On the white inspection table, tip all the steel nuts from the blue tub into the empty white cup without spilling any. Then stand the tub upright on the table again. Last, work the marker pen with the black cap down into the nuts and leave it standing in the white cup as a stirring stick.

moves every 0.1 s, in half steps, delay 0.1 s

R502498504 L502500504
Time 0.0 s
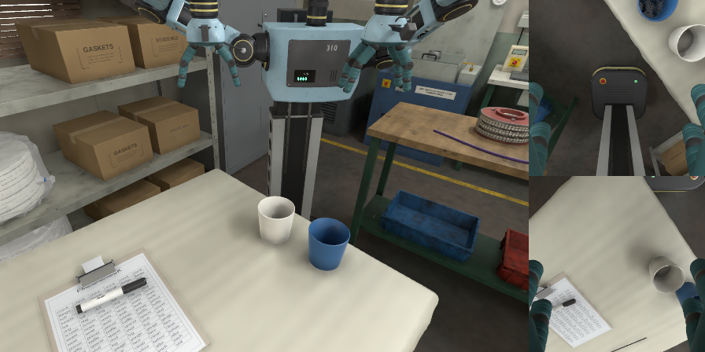C532 R472549433500600500599500514112t519434631i519566631m481566631r481434631e427512493 L564544413500600500401500486112t519566631i519434631m481434631r481566631e619504465

R502502504 L503502502
R502510504e501510498 L503510502e498512499
R502524501e501524498 L502524501e498526499
R502538501e501538498 L500538503e498542499
R502550501e501548498 L500550503e500552497
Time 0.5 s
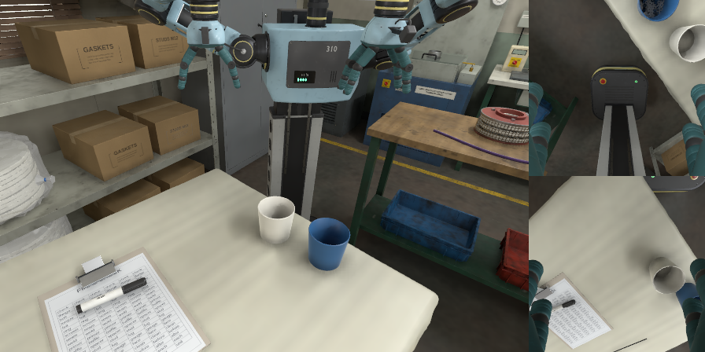C532 R472551433500600500599500514112t519434631i519566631m481566631r481434631e427513493 L564546413500600500401500486112t519566631i519434631m481434631r481566631e619505465

R500562503e498558499 L502562504e502558497
R502564504e498560499 L503564502e504558498
R502560504e498558499 L503562502e501556498
R502552504e501552498 L502554504e498554499
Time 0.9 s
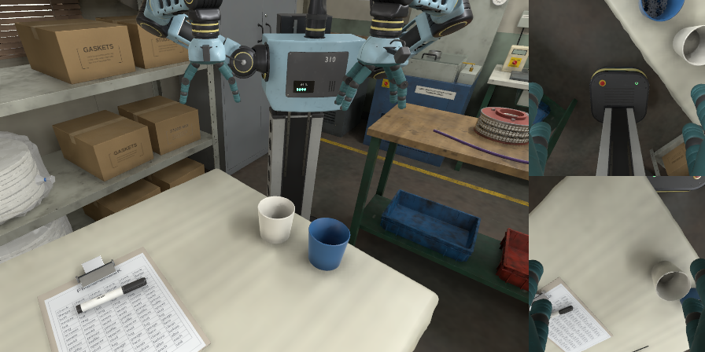C532 R472561433500600500599500514112t519434631i519566631m481566631r481434631e427522493 L564555413500600500401500486112t519566631i519434631m481434631r481566631e619514465

R500550503e501552498 L502552504e498554499
R500552503e501552498 L502552504e498554499
R502552501e501552498 L500552503e498554499
R503550502e501550498 L500550503e498554499
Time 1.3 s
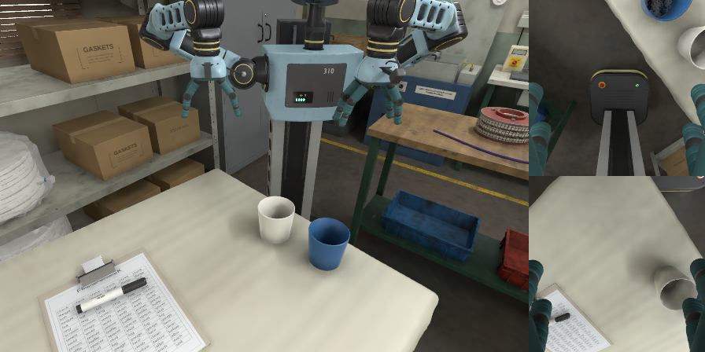C532 R471570433500600500599500514112t519434631i519566631m481566631r481434631e427531493 L564564413500600500401500486112t519566631i519434631m481434631r481566631e620523465

R503550502e501550498 L500552503e498554499
R502548504e501550498 L503550502e498554499
R500550503e501552498 L503550502e498554499
R500550503e501552498 L503550502e498554499
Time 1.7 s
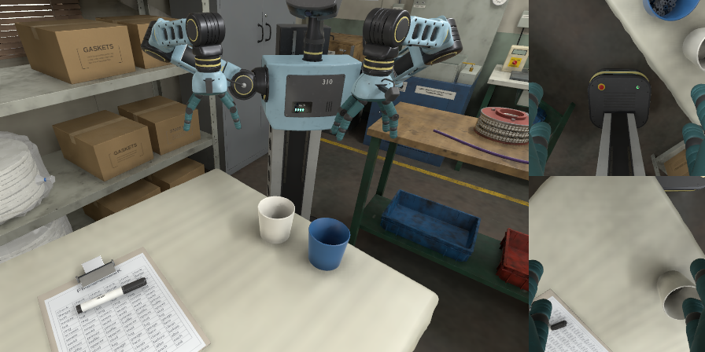C532 R472578433500600500599500514112t519434631i519566631m481566631r481434631e427540492 L564573413500600500401500486112t519566631i519434631m481434631r481566631e619531465

R500552503e501552498 L500552503e498554499
R503550502e501550498 L500550503e498552499
R503548502e501550498 L500550503e498552499
R503550502e501550498 L503550502e498552499
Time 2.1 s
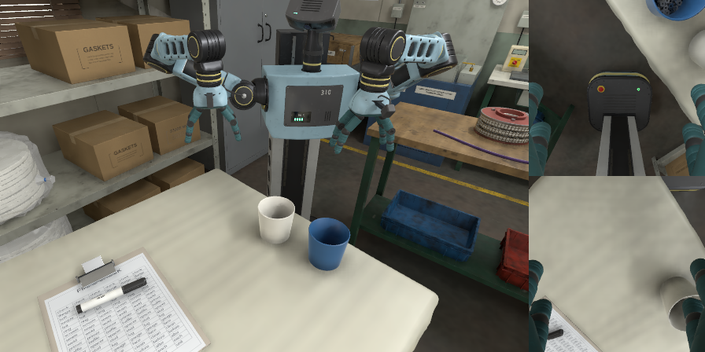C532 R472587433500600500599500514112t519434631i519566631m481566631r481434631e427548493 L564582413500600500401500486112t519566631i519434631m481434631r481566631e619540465

R500548503e503550500 L503548502e497552500
R500542503e504548501 L503542502e496552502
R500530503e504538501 L500530503e494542501
L500518503
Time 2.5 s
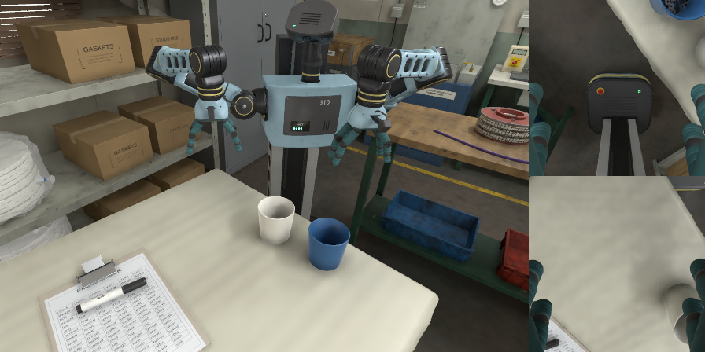C532 R472595433500600500599500514112t519434631i519566631m481566631r481434631e427557493 L564590413500600500401500486112t519566631i519434631m481434631r481566631e619548465

hold
hold
hold
hold
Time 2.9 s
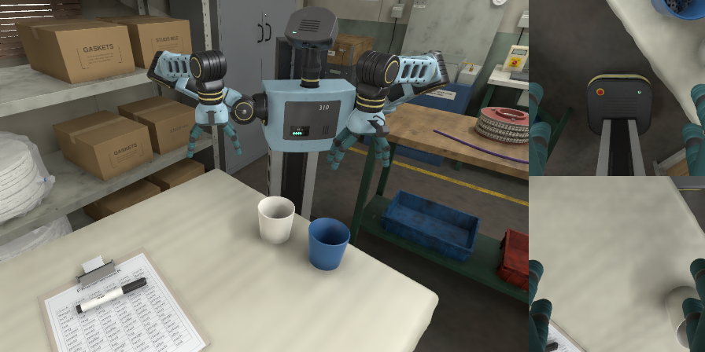C532 R472597433500600500599500514112t519434631i519566631m481566631r481434631e427559493 L564592413500600500401500486112t519566631i519434631m481434631r481566631e619551465

L503502500498504503500
L502502497495508507500
L505504493492516511500
L504506491489522516500
L505510486484528520500
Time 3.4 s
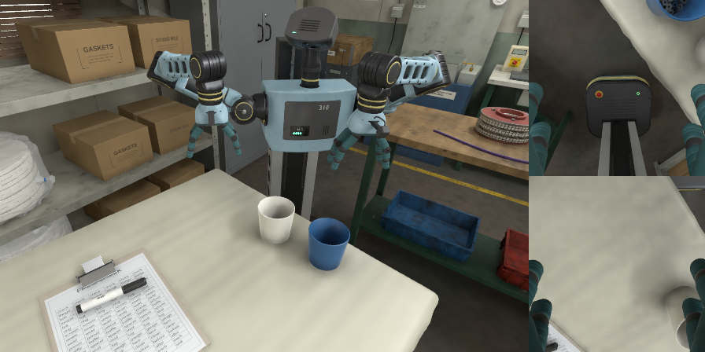C532 R472597433500600500599500514112t519434631i519566631m481566631r481434631e427559493 L564592412497600498401497490112t519566631i519434631m481434631r481566631e621552465

L505510482481532523500
L506512480480536525500
L505514479479536527500
L505516479477536526500
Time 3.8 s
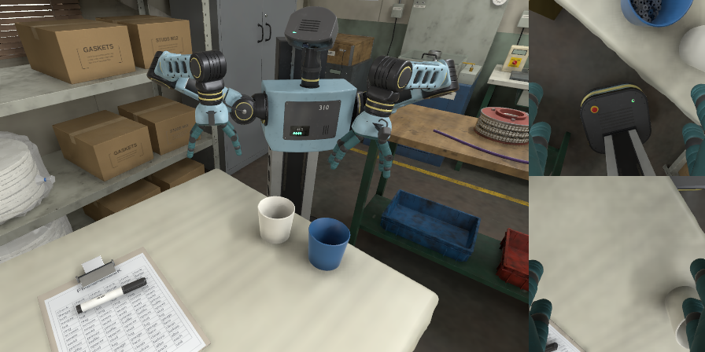C532 R472597433500600500599500514112t519434631i519566631m481566631r481434631e427559493 L564594409484598491401485508112t519566631i519434631m481434631r481566631e628555465

L505516479477536526500
L506518480476536524500
L505518479474534523500
L506520480471534524500
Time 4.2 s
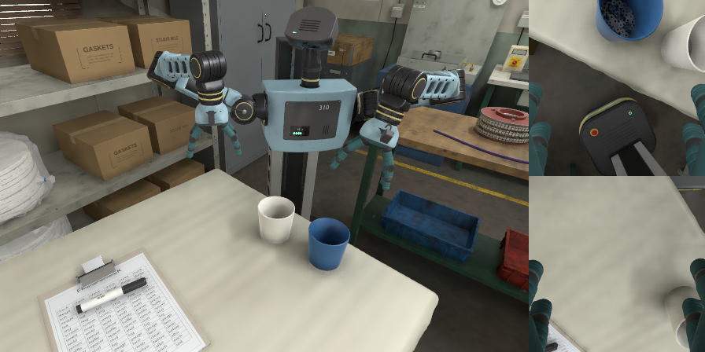C532 R472597433500600500599500514112t519434631i519566631m481566631r481434631e427559493 L564597405468593484409474531112t519566631i519434631m481434631r481566631e637561466

L505522479470532523500
L505524479470532523500
L505526479468532522500
L505528479466530520500
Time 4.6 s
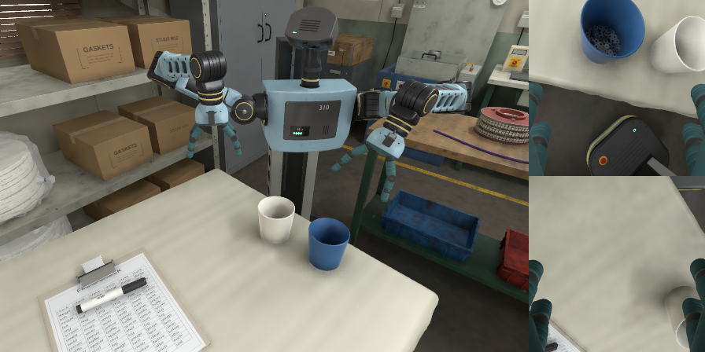C532 R472597433500600500599500514112t519434631i519566631m481566631r481434631e427559493 L565600401453585477420470552112t519566631i519434631m481434631r481566631e644568467

L506530480465528519500
L506530477465528519500
R500500503 L505532479463528518500e528550512
L505534479460526519500
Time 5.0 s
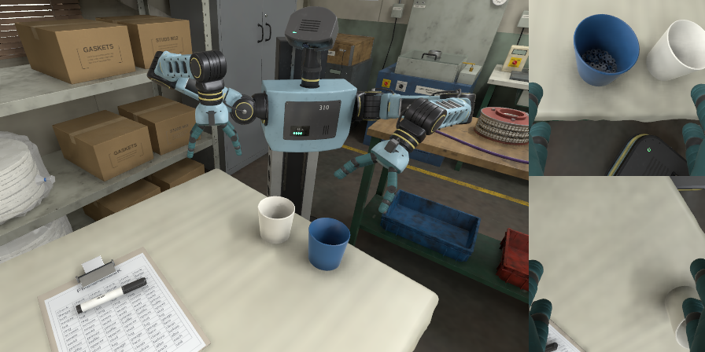C532 R472597433500600500599500514112t519434631i519566631m481566631r481434631e427559493 L565604397439574471434473570112t519566631i519434631m481434631r481566631e650577469

L505536479460524519500
L505536479460522519500
L505536479461522517500
L504534481463520515500
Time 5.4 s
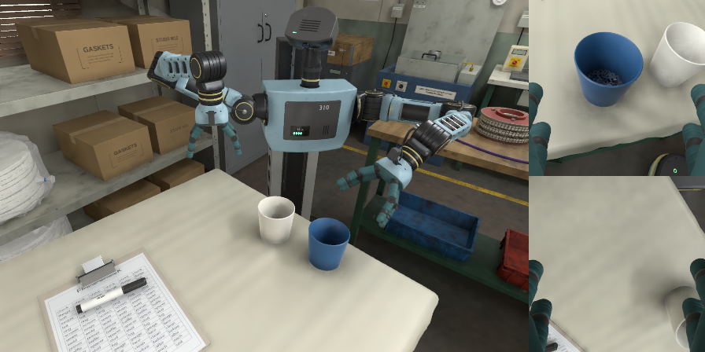C532 R472597433500600500599500514112t519434631i519566631m481566631r481434631e427560493 L565610393428560466447484584112t519566631i519434631m481434631r481566631e654586471

L504530483466516513500
L504522488473512511500
L503516492482508509500
L502508497489506505500
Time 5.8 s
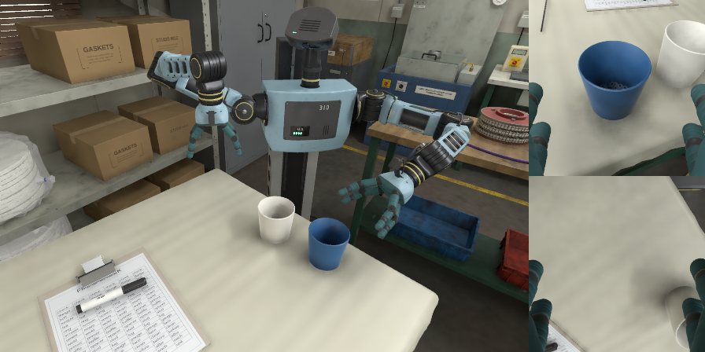C532 R472597433500600500599500514112t519434631i519566631m481566631r481434631e427560493 L565615390420547463457497590112t519566631i519434631m481434631r481566631e655595472

hold
hold
hold
hold
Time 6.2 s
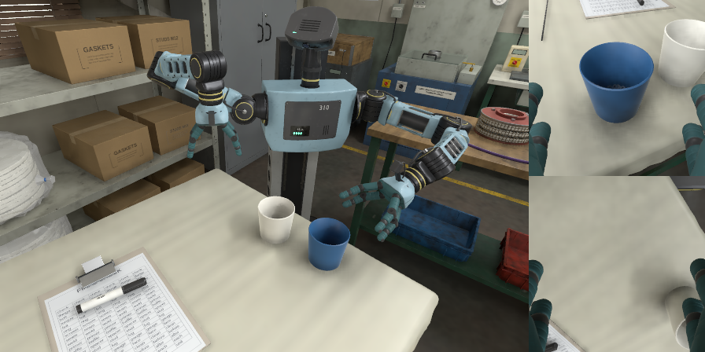C532 R472597433500600500599500514112t519434631i519566631m481566631r481434631e427560493 L566616389418544463459500591112t519566631i519434631m481434631r481566631e655598472

hold
hold
hold
L499498504
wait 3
L490508498
L477518491
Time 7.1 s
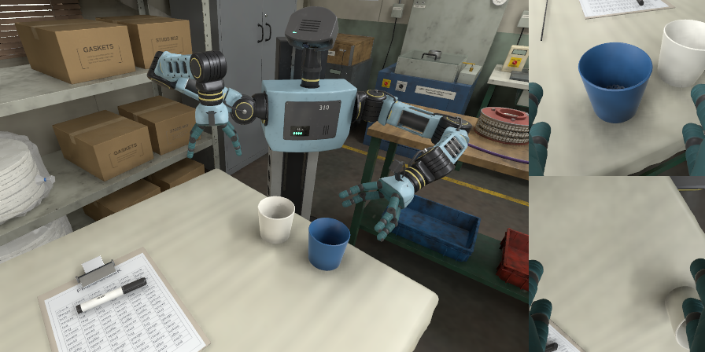C532 R472597433500600500599500514112t519434631i519566631m481566631r481434631e427560493 L565616390418544463459500591112t519566631i519434631m481434631r481566631e655598472

L455534484
L441546476
L432556475
L432560472
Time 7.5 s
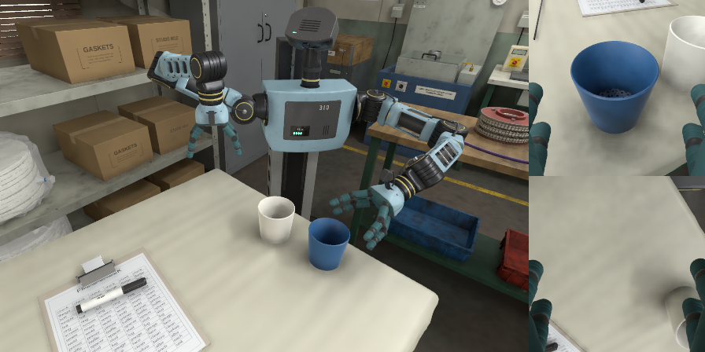C532 R472597433500600500599500514112t519434631i519566631m481566631r481434631e427559493 L558621386418544464460500592112t519566631i519434631m481434631r481566631e651600468

L435554474
L441544476t500494500i500506500m500506500r500494500
L452534481t500488500i500512500m500512500r500488500
L463522487t500488500i500512500m500512500r500488500e466504479
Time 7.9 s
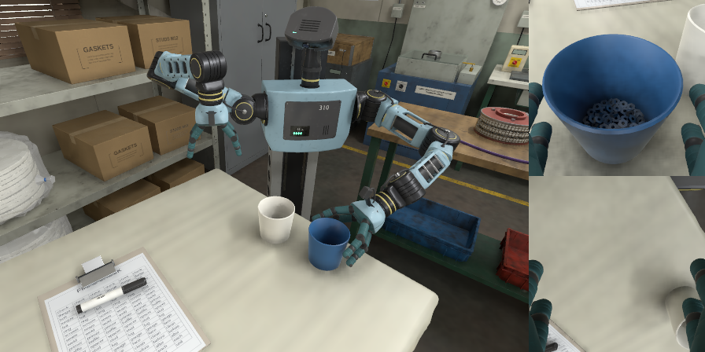C532 R472597433500600500599500514112t519434631i519566631m481566631r481434631e427560493 L548630382418544464460500592110t519563631i519437631m481437631r481563631e642604462

L477512491t500489500i500511500m500511500r500489500
Lt500489500i500498500m500511500r500489500
Lt500489500m500511500r500489500
Lt500502500m500511500r500489500
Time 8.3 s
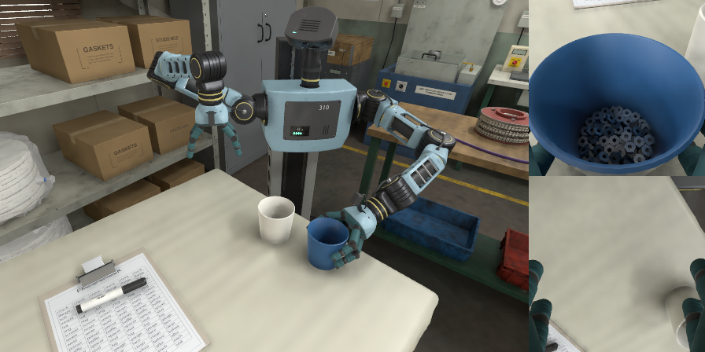C532 R472597433500600500599500514112t519434631i519566631m481566631r481434631e427560493 L544632380418544464460500591088t519549631i519445631m481450631r481549631e638604459

Lm500499500r500489500
Lt500493500i500512501m500510500r500493500
Lt500483500i500524502m500521500r500481499
Lt500478499i500532501m500532498r500473497
